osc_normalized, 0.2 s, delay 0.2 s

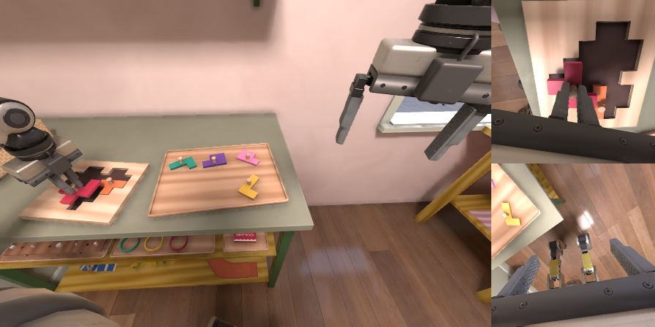R 391 -99 1094, 0 0 -100, 0 -100 0, 110. L 275 551 884, 3 8 -100, 100 -1 3, 13. Base. Camera 119 26 1251, 70 23 -68, 31 -95 0

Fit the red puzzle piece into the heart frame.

[0.000, 0.000, 0.000, 0.000, 0.000, 0.000, -1.00, -0.001, 0.002, -0.006, 0.000, 0.000, 0.000, 0.82, 0.000, 0.000, 0.000]
